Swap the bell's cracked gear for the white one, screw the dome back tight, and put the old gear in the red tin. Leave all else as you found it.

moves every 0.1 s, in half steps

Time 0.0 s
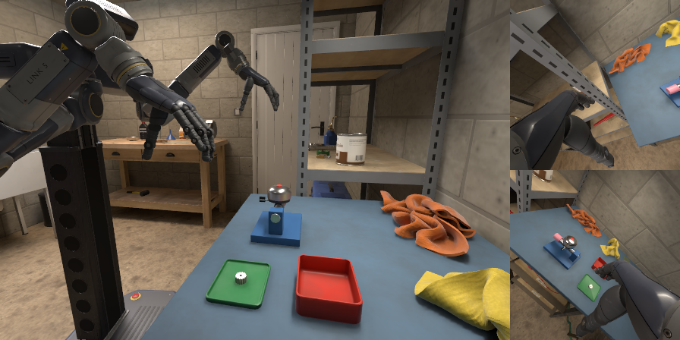C513 R464516362500600500600500496096t515488623i521606624m504606625r487607622l472604602e383516344 L502491468500600500400500504096t515512623i521394624m504394625r487393622l472396602e423492455

R497498501 L497498503
B504496495
B513487482
B524477466
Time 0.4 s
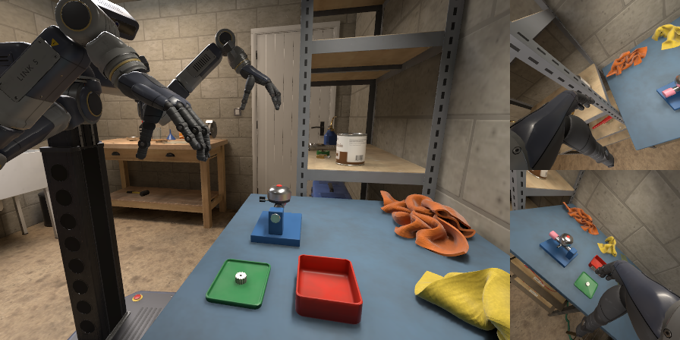C513 R463515356500600499600500493096t515488623i521606624m504606625r487607622l472604602e383516341 L505491461500600499400500507096t515512623i521394624m504394625r487393622l472396602e425491451

L506504489 B531471457
R505506491 B530471459
B523478470
B510490486
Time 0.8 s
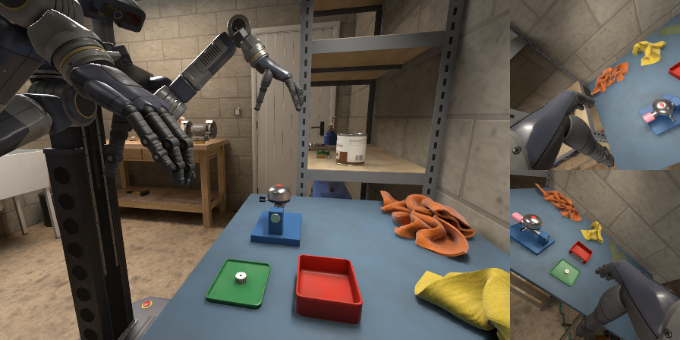C513 R463518331499600501598501482096t515488623i521606624m504606625r487607622l472604602e379516328 L516492430499600501402499518096t515512623i521394624m504394625r487393622l472396602e434492431

hold
hold
hold
hold
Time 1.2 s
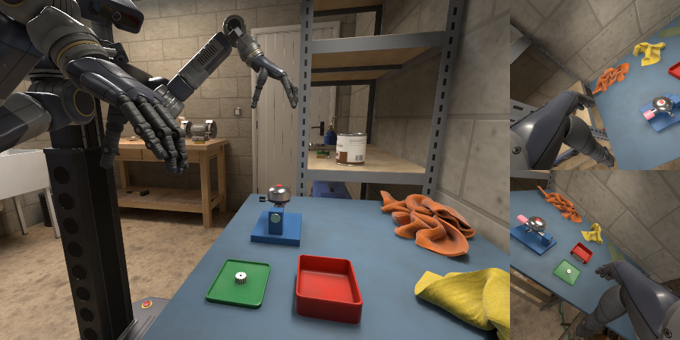C513 R461515335500600500598500482096t515488623i521606624m504606625r487607622l472604602e379516327 L513491435500600500402500518096t515512623i521394624m504394625r487393622l472396602e434491431

hold
hold
hold
hold
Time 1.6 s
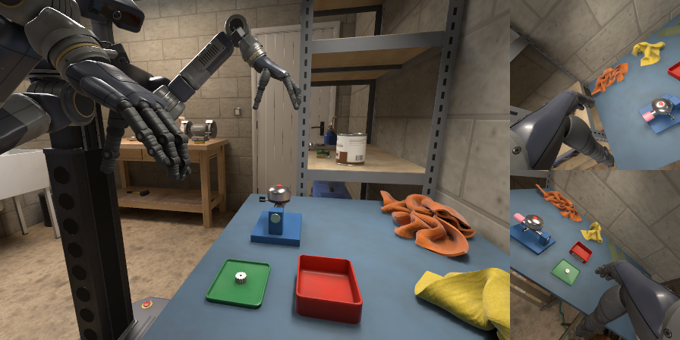C513 R462516333500600500598500482096t515488623i521606624m504606625r487607622l472604602e379516327 L514491433500600500402500518096t515512623i521394624m504394625r487393622l472396602e434492431

hold
hold
Rr500499500
Ri501500500m501500500r500482501l500495503
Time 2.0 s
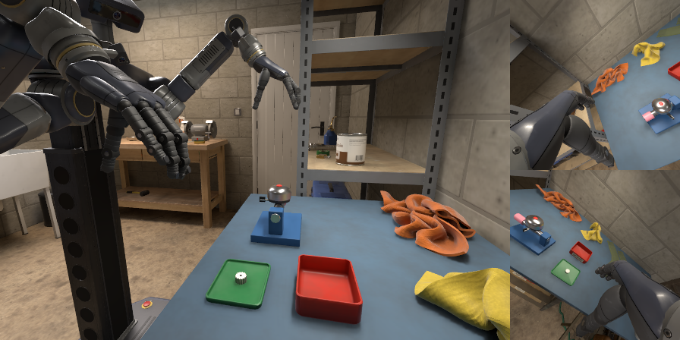C513 R462516333500600500598500482096t515488623i521606624m504606625r487606622l472604602e379516327 L514491433500600500402500518096t515512623i521394624m504394625r487393622l472396602e434492431

Ri502500500r501452490l503467506
Ri502500500m502500500r502438461l507440489
Rr502457449l507443460
Rr501483462l502471455
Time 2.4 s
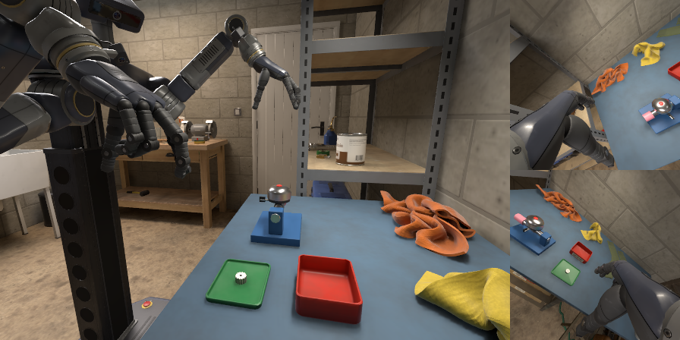C513 R462516334500600500598500482096t515488623i523606624m506606625r489541578l478538580e379516327 L514491433500600500402500518096t515512623i521394624m504394625r487393622l472396602e434492431

Rr501498481
Rl500501489
Rr500500495l501500495
Lr500501500
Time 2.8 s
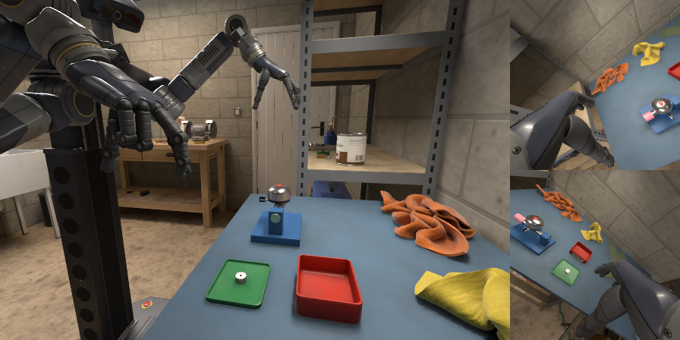C513 R462516334500600500598500482096t515488623i523606624m506606625r490540567l478539560e379516327 L514491433500600500402500518096t515512623i521394624m504394625r487393622l472396602e434492431

Rr500500499 Li501500500m501500500r500518501l500505503
Li502500500r501548490l503533506
Li502500500m502500500r502562461l507560489
Lr502544450l507557460
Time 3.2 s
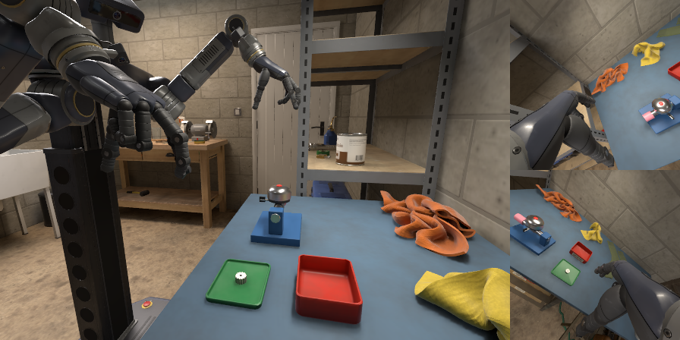C513 R462516334500600500598500482096t515488623i523606624m506606625r490540566l479539559e379516327 L514491433500600500402500518096t515512623i523395624m506394625r489453597l477445601e434492431

Lr501517458l502529455
Ll501505470
Lr501500493
R499498504t500503501i501494501m500497500 L496500505l501500496
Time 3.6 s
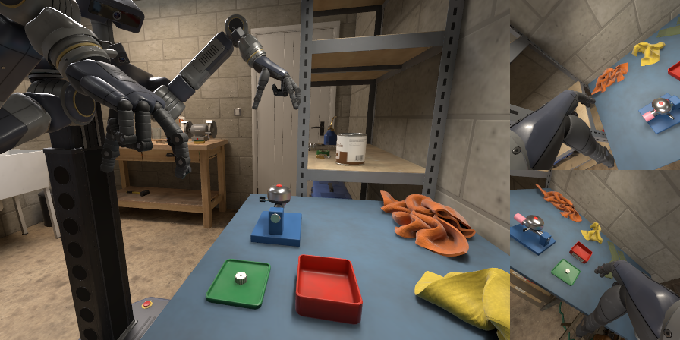C513 R462516334500600500598500482096t515488623i523605624m506606625r490540566l479539559e379516327 L514491433500600500402500518096t515512623i523394624m506394625r490460567l478461562e434492431

R508500513500510500500t500511501i501485501m500488500 L487500519r500500499
R521502529500522500500t500512501i500486501m500488500 L474498535
R536504547500538500500t500512500i500496500m500488500 L461498556
R548506562500550500500t500504500i500497500m500495500 L454498568e485496495
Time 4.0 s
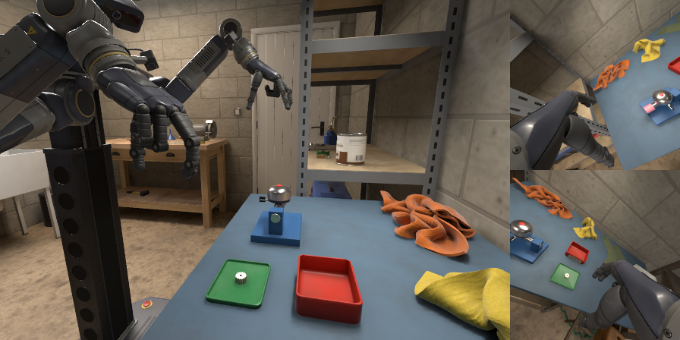C513 R468517341499600501592501461075t515502624i524592626m506592625r490540566l479539559e385514326 L508491442500600500402500518096t515512623i523394624m506394625r490460566l479461560e432493430

R558510574500560500500i500500499m501500500e591432488 L459500562e474482489
R566512581500568500500t500510501i500494500m500496500r500500499l500500499e611394493 L469500544e472472488
R570512583500572500500t500503500i500499500m500498500r500501500l501500500e633382514 L483500524e485482495
R572510583500574500500t500510500i500494501m500494500r500500499l500500499e648390545
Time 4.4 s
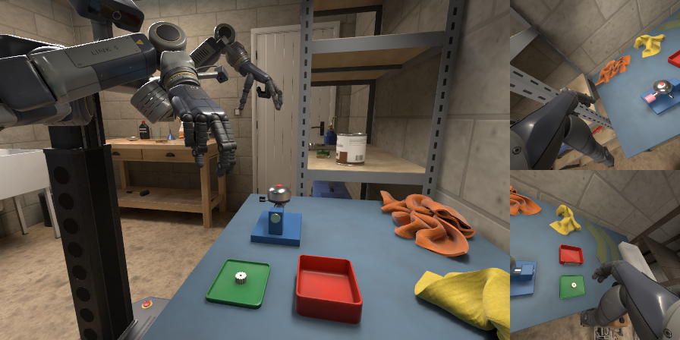C513 R483520358499600501562501421067t515507625i524588625m506589625r490540566l479539559e409494326 L503491449500600500402500518096t515512623i523394624m506394625r490460566l479461560e427489429

R571510585501574498500t500497499i500501500m500500499r500500501l500500501e643404569 L499500504
R571510585499574497500m500501500e635422591
R569510586498574499500m500502500e624438611
R567510586500572500500t500498500e608442626
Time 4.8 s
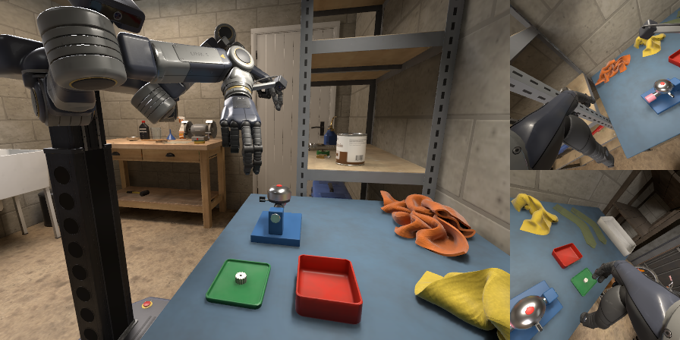C513 R499523376499600500510500401069t515505624i524589625m506589625r490540567l479539560e439476345 L503492450500600500402500518096t515512623i523394624m506394625r490460566l479461560e427489429

R564510581501568498500e587450631
R560512575499564497500e568464635
R548518560499558497500e553484625
R535526545501550498500e537504603
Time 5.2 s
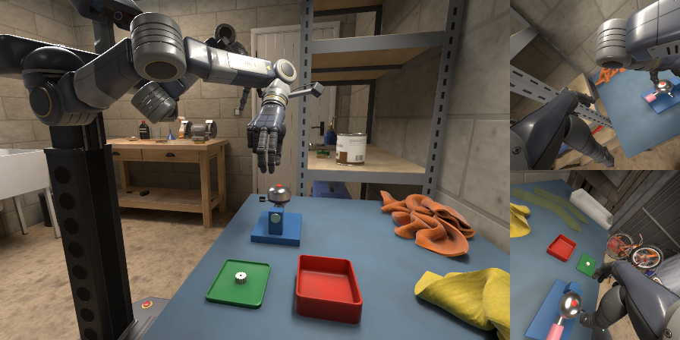C513 R511527390499600499464499407070t515504624i524589625m506589625r490540567l479539560e455468373 L503492450500600500402500518096t515512623i523394624m506394625r490460566l479461560e427489429

R520532526501540498500e525516573
R509532512501528498500e517522542
R501522503501516498500e508518518
Re504508508
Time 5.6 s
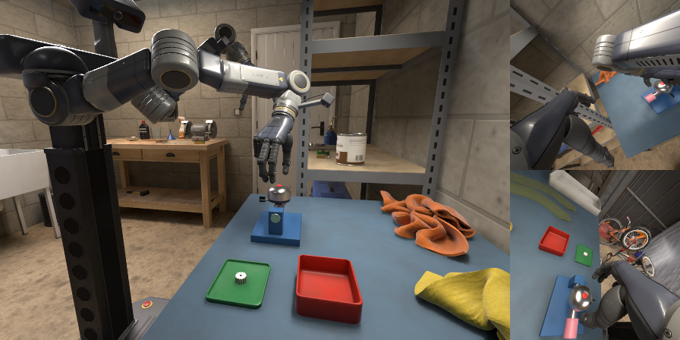C513 R513533392500600500447500415070t515504624i524589625m506589625r490540567l479539560e458472384 L503492450500600500402500518096t515512623i523394624m506394625r490460566l479461560e427489429

hold
hold
hold
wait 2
R495498502 L497498503
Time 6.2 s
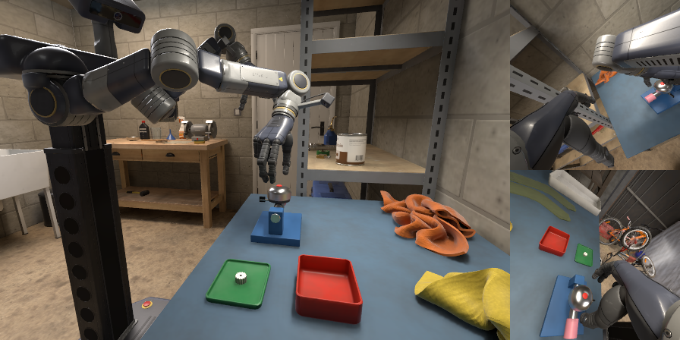C513 R513533392500600500447500415070t515504624i524589625m506589625r490540567l479539560e458471384 L503492450500600500402500518096t515512623i523394624m506394625r490460566l479461560e427489429

hold
R496498501
hold
hold
R503518499t500501500
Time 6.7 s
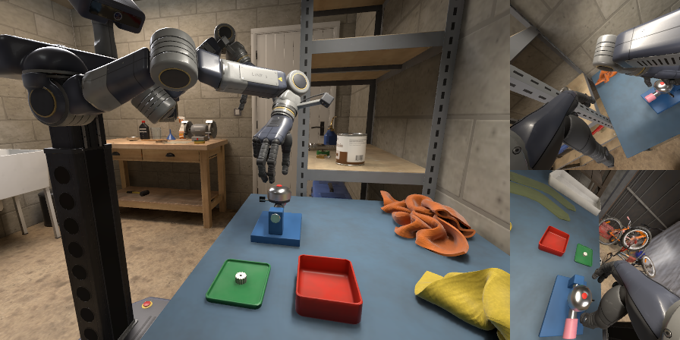C513 R513533392500600500447500415070t515504624i524589625m506589625r490540567l479539560e458471383 L503491450500600500402500518096t515512623i523394624m506394625r490460566l479461560e427489429

R505536498t500509500i500496500m500496500r500500499l500500499
R503544497t500504500i500497500m500497500
R500542500t500507500i500496500m500496500
R497528501t501516499i499491500m500491499r500500497l501501498
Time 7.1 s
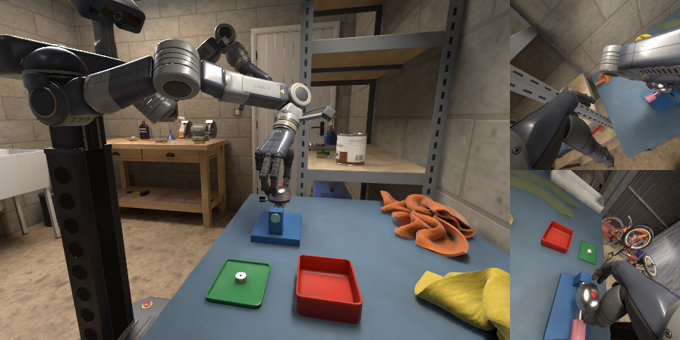C513 R514542392500600500447500415061t515510624i524586625m506586625r490540566l478539559e460477383 L503491450500600500402500518096t515512623i523394624m506394625r490460566l479461560e427489429

R497510501t500507500i500493500m500493500r500500501l501500501
R497502501t500501500i500497500r500500501
Rt501511499i500496500m500497500r500501500l500499500
Rt502524496i499490499m500492498r500500497l500500497
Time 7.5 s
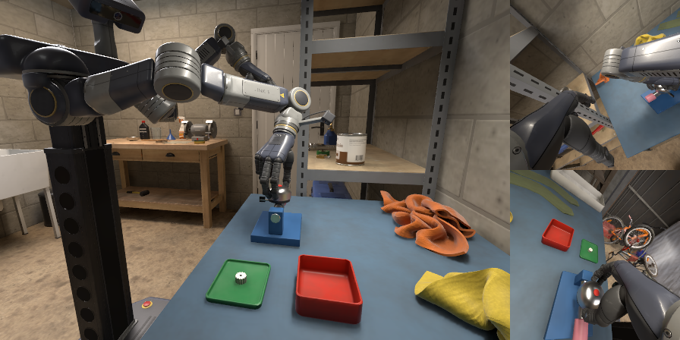C513 R514543392500600500447500415053t515513624i524581626m506581625r490540566l479539560e460477384 L503491450500600500402500518096t515512623i523394624m506394625r490460566l479461560e427489429

Rt502531493i499487498m500489497
Rr500500497l501501497
R496500499t503532493i499484498m500485497r500500497l501501497
Rt503531493r500500497
